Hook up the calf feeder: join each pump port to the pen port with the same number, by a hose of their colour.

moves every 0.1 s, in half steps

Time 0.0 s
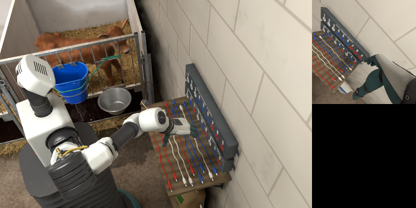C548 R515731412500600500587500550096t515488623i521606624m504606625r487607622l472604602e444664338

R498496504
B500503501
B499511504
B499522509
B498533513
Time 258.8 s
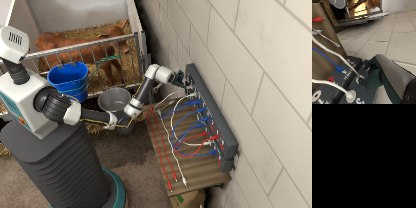C548 R527779535568573506473517595010t515529624i515565626m507544574r490540566l479539559e448775469

R502496490 B498499505
R499496498
hold
hold
R490482499501506502500
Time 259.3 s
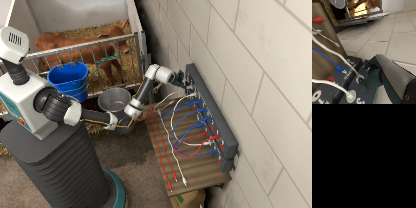C548 R527779534568573506473517595010t515529624i515565626m507544574r490540566l479539559e448775469

R485466500502512507500
R481454501503520511500
R481454501505528514500
R481460503506532516500
R480466507507534519500
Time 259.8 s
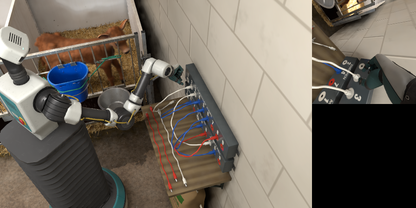C548 R523770534561579497490512599010t515529624i515565626m507544574r490540566l479539559e448773474

R478474511507534519500
R477480517507534519500
R478486519510534517500
R478488521510536517500
R477492523510536517500
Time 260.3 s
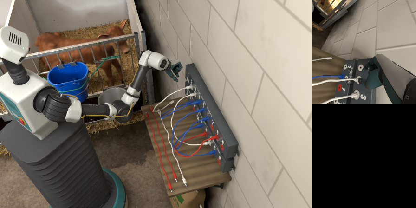C548 R519767538546588488516505599010t515529624i515565626m507544574r490540566l479539559e445770484

R477492523509536515500
R479494523509536515500
R479496525509536513500
R479498525509536513500
R479498525510536511500
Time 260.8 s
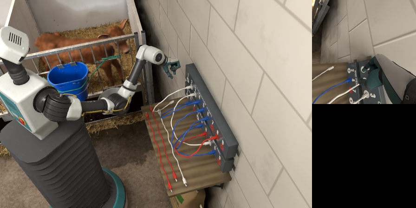C548 R513767544527595483548501588010t515529624i515565626m507544574r490540566l479539559e440768493

R479500525511536511500
R479502525512536509500
R479502525510536509500
R479502525511538507500
R479504525511538507500
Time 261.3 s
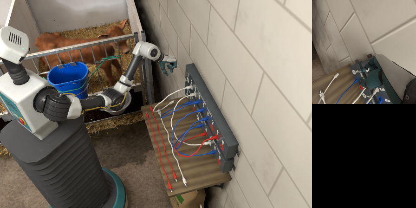C548 R508768550515598485571500571010t515529624i515565626m507544574r490540566l479539559e435766500

R479508525513538506500
R479510523513536506500
R479514523513536506500
R480518522512536503500
R482522520512538503500
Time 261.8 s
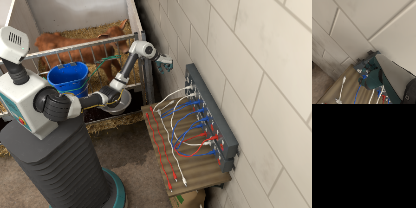C548 R503771557506600493590498544010t515529624i515565626m507544574r490540566l479539559e428766505

R483524516514538502500
R486526515515538500500
R487530511515538500500
R487532509515538500500
R490534506515536498500
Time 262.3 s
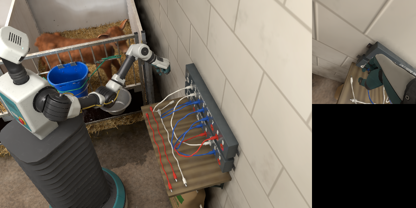C548 R500780561504600505600495508010t515529624i515565626m507544574r490540566l479539559e423769506

R490534506515536498500
R493536502516536496500
R493536502516536494500
R496538501518536494500
R496538499518534494500
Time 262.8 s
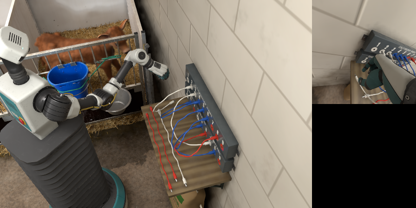C548 R499790563511598516597493476010t515529624i515565626m507544574r490540566l479539559e418773506

R499540498520534493500
R499540498520534493500
R502542494521534491500
R502540492521532491500
R505544489523530490500
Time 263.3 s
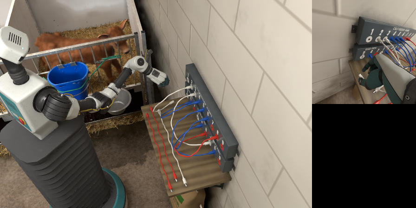C548 R500799562523594527587493450010t515529624i515565626m507544574r490540566l479539559e415777503

R506542487524530488500
R507544481524530486500
R508542479525528484500
R505546472525526484500
R502550468525524482500
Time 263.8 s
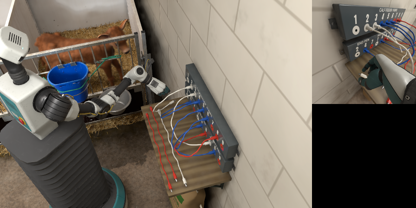C548 R504812558543582539569498428010t515529624i515565626m507544574r490540566l479539559e413783498

R493554465521518485500
R486552467514512487500
R483540477
R487526486503502497500
R493510494
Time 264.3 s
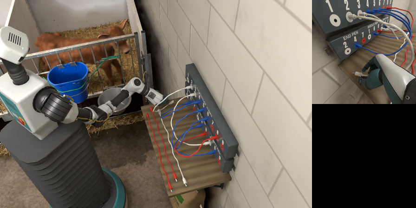C548 R502823551553573542562500421010t515529624i515565626m507544574r490540566l479539559e408789491

hold
hold
R496496499
hold
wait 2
R512504503
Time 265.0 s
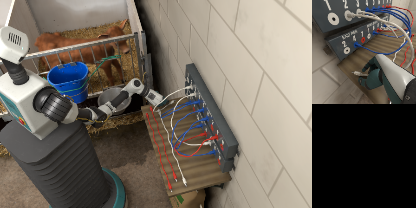C548 R502824551553573543562500421010t515529624i515565626m507544574r490540566l479539559e408790490

R526510505498500499500
R536514503
R534514503
R522522502
R506530502
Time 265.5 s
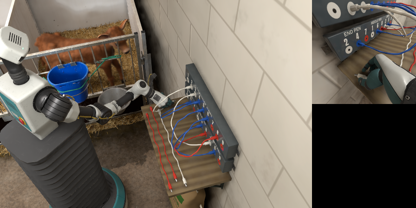C548 R510830552554573542562500421010t515529624i515565626m507544574r490540566l479539559e415786493

R496530499
R496522499
R498510499
hold
Rt499504500i500495500
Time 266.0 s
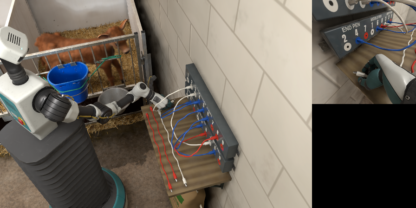C548 R509833552554573542562500421010t516529624i515565625m507544574r490540566l479539559e416785493

hold
Rt499505500i501494500
Rt499505500i501493500
Rt499505500i501493500
Rt499508498i501491497
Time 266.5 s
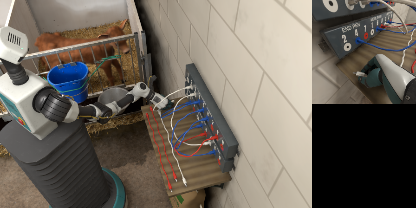C548 R509833552554573542562499421003t517533625i516560627m507544574r490540566l479539559e416785493

Rt501522492i504477491m500500497r500500498l500500498
Rt502534485i506466483r500500497
Rt502536483i502464481m500500497r500500497l501500497
Ri498466481m500500497r500500497
Rm500500497r500500497l501501498
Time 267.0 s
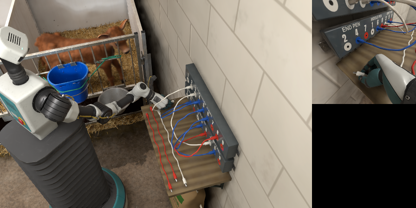C548 R509833552554573542562500421001t517535625i517558626m507544569r490540562l479539556e416785493

Ri506465481m500500497r500500497l500500498
hold
Rm500500497r500501497l500500498
hold
R496502499m500500497r500501498l500501498
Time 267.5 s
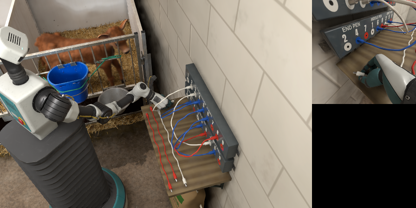C548 R509833552554573542562500421001t517535625i516558626m507544565r490541558l479540553e416785493

R496484499501504502500
R498460499507508506500m500501498r499501498
R498426499514512510500l500501499
R497406497521516514500t503527489i505473488m500501498
R495398497524520519500t502519493i503480492r500501499l500501499
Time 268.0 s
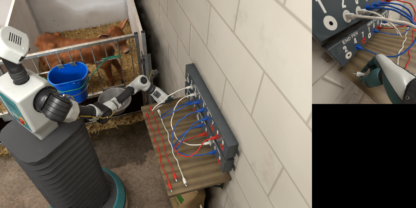C548 R509819552552572545554514417002t515535625i516558626m507545562r490542556l478541551e415785493

R500402494526522519500t502521493i504479492
R512408487526522519500t503524491i505475490
R527434476526524519500t503526490i502474488
R543478470526524519500t506519494i498481492
R551524472524522519500t508518494i502481493
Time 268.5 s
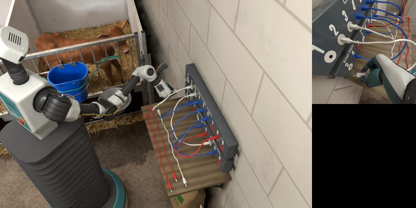C548 R514804548550570551534538414002t511535625i517557626m507545562r490543556l478542551e423780495

R543552485519516515500t508519494i502482493m500500501
R532552498512512509500t507522492i502480491
R518540503507506504500t506525490i503476489
R508522502t506529488i505473487
R502508501502500501500t505530487i506472487
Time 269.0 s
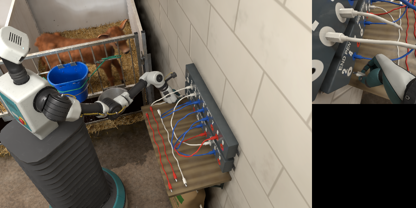C548 R522816547549569554523549416002t515534625i516558626m507545563r490543556l478542551e430777493

Rt504522492i504480492m500500499
Rt503519493i503482493
hold
R496496499
Rt504520493m500500501
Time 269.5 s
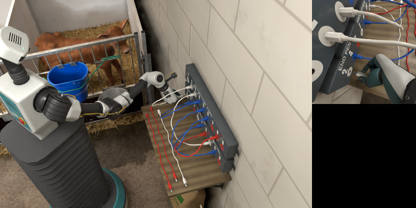C548 R523816547549568554523550416003t515534625i516558626m507545562r490543556l478542551e430777493

hold
hold
hold
hold
hold
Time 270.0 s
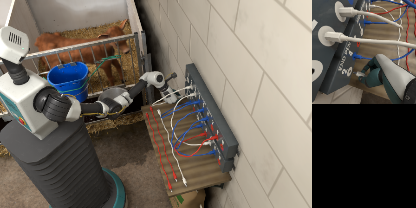C548 R523816547549568554523550416003t516534625i516558626m507545563r490543556l478542551e430777493

hold
hold
R508496500506502510500
R518494503513502520500
R522492502510502517500t503521493i504480493
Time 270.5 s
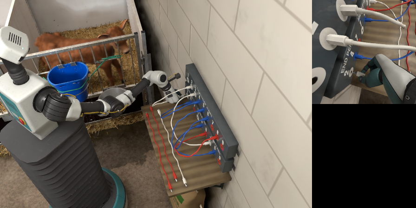C548 R525816547544569557518556419003t516534625i516558626m507545563r490543556l478542551e433774494

R516494502t503525491i504477491
R512494503t502519493i502481493
R511492505t503518494i500480492
R511492505t504520493i502478491
R511492505t505523491i504476490
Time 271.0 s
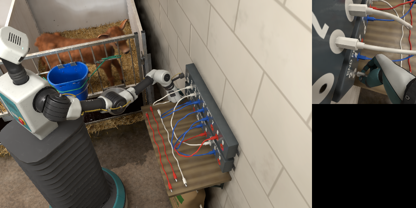C548 R528816548542570557516556419002t514535625i516559627m507545563r490543556l478542551e437768496

R513490507t506527489i505473487
R511492507t506530487i506469485
R509490506502500499500t506532485i505466482
Rt507535483i507464480
Ri507464481
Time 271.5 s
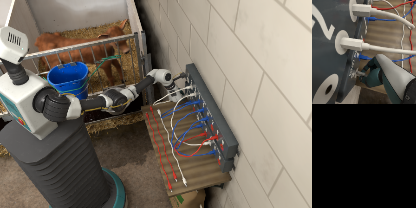C548 R529816549542570557516557419001t514536624i516559626m507545563r490543556l478542551e438765497

hold
hold
R503492503t507531486i507467484
R501494502t503515495i502484494
Rt500499500i500501500
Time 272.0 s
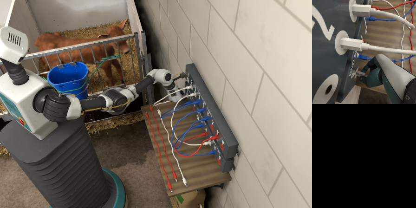C548 R529816549542570557516557419002t514536624i515560627m507545563r490543556l478542551e438766497

R499496502501500496500t500497500i500502500
R488500499503502490500t501495500i500503500
R474504495505504483500t501494500i500504499m500500502r500499502l500499501
R463506490506506479500t501497500i500503498m500499506r500498506l501498505
R465504491506506479500i500501499m500499504r500499504l500499504
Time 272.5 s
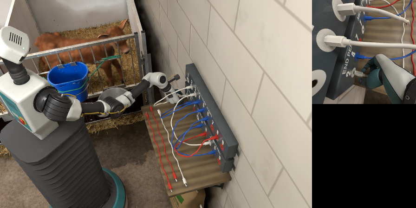C548 R525817548552563558520557420010t515530624i515565625m507544567r490541560l478540554e432775493

R477502494504502486500i500499500m499499507r500498504l501498504
R490500497r500499505l501498503
Rm500500505l501499503
Rt500505500i500494500m500500503r500500504l500500503
hold
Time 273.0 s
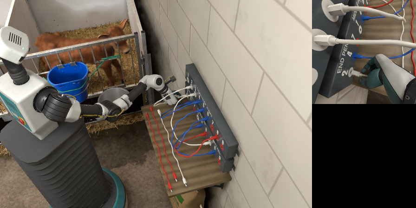C548 R524818547554560558522557421007t515531624i515563626m506544573r490540565l479539558e429779491

Rt500505500
Rt501506498i501493498r500501499
Rt500502500i500499500r500501500
R500496500
R504496501t500502499i500497499
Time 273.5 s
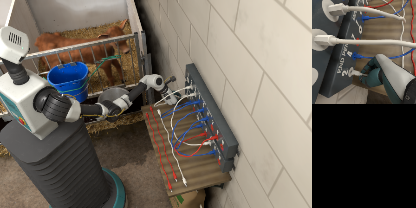C548 R524817548554560559522557421000t515536625i516558626m506543574r490541566l478539560e429779491

R505494503t501511496i502488495m500500498r500500498l501501498
R507490504t503521492i504479491m500500497r500500497
R509486505t503523491i504477490m500500497r500500497l501501497
R513484506m500500497r500500497
R516484508m500500497r500500497l500500498
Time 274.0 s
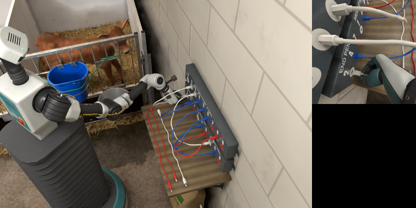C548 R525817548554561558521557421000t514539623i517556625m506544570r490541562l479540556e430777492

R520484510m500500497r500500497l500500498
R522486510501500496500m500500497r500500497l500500498
R526486511
R522486510i504476489m500500497r500501497l500501498
R522484510
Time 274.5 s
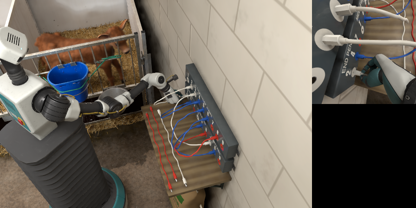C548 R526817548554562558521557420000t513539623i516556625m506544566r490541558l478541553e432775494

Rm500500497l500501498
Rm500501498r500501498
R522486512
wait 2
R516488508m500500499r499501500
R509490504t504513495i503483493m500500502r499500501l500500501
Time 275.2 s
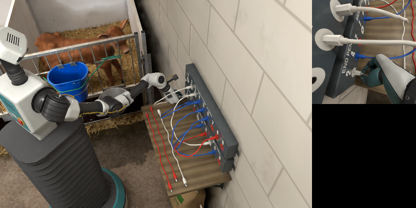C548 R526817549554562557520556420000t513539623i516557625m506545563r490542556l478541551e432774494

R503494503t503500499i501497498m500498506r500498506l501498505
R497492497t502491501i499507500m500500507l500499504
R490478485t502490501i499509500m500500504r500499507l501499506
R482462475t501491501i499509500m500500502r500500505
R471458486499498498500t500496500i499504500m500500502r500500502l501499503
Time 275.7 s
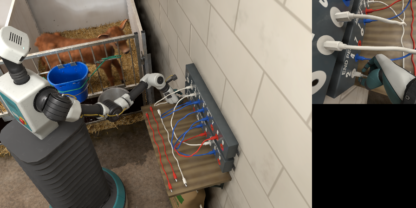C548 R525814546554560558522557421010t515529624i515565625m507544570r490540565l479539558e430779491

R463460509499494498500t500499500i500500501r500500502
R454458531497484495500i500499500m500500502r500500501
R450448541496476491500m500500502
R454436531493468488500i500499500
R463426515491464485500m500500502
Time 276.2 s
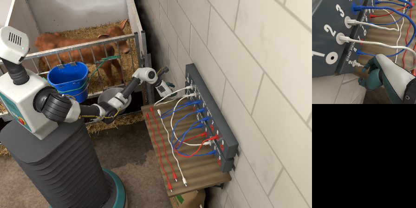C548 R514802552548559564537553424011t515528624i515565625m507544573r490540566l479539560e422783492

R469420498492464483500
R468420489494464484500
R461430477493462486500
R455440467491462485500
R447460457491462485500
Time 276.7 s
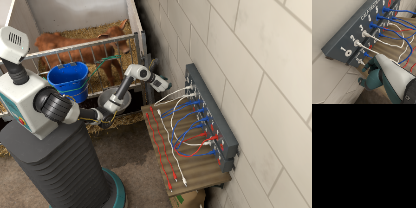C548 R505785549534559574566541437011t515528624i515565626m507544574r490540566l479539560e418788486

R441474449493462486500
R439490442493462488500
R439498440493462486500
R439506440493462486500
R439510442494462484500
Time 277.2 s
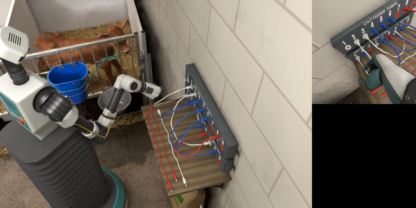C548 R490783535516560578587528461011t515528624i515565626m507544574r490540566l479539560e412798467

R440514445494464484500
R444524448492464483500
R451536458490464485500
R459548466489462487500
R475562479489462487500
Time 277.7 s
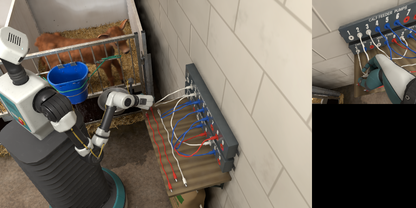C548 R477791523499565576598514489011t515528624i515565626m507544574r490540566l479539560e408801438

R488572491489462487500
R504580501491464487500
R518582509491464487500
R538582512493466488500
R554580516495472488500
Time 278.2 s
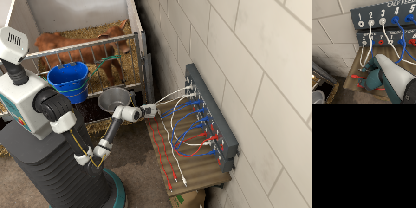C548 R478811522484572567598503520011t515528624i515565626m507544574r490540566l479539560e413797423

R556566515498482493500
R550550515499490496500
R534532511
R521518508
R507506504
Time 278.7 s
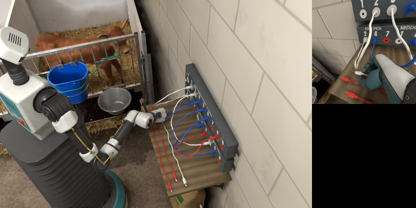C548 R489824525480573565596500529011t515528624i515565626m507544574r490540566l479539560e419796428

hold
hold
Rl500501500
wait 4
R499498502
Rl500499500
hold
R499498502
hold
hold
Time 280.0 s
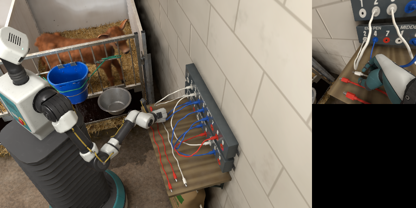C548 R490824525481573565596500529011t515528624i515565626m507544574r490540566l479539560e419796429

R502504517
R506512531
R510516540l501500500
R511518536
R506524522
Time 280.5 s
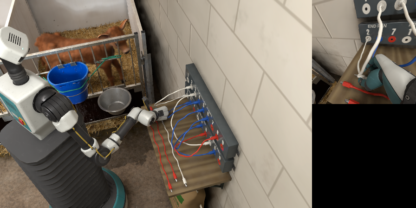C548 R492827531480573565596500529011t515528624i515565626m507544574r490540566l479539560e418798438

R502532509l500501500
R498530499
R498522499
R498512501
R498508501499500502500
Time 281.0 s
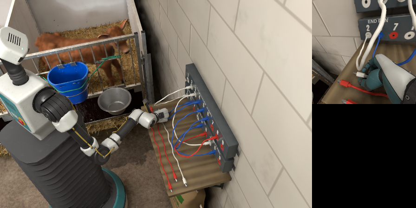C548 R492833532481573566596499529011t516528624i515564626m507544574r490540566l479540560e417799440

Rt498504500i500495500
Rt499504500l500499500
R496508501t499504500i500494500
Rt499504500i501493499
Rt499504500i501493499
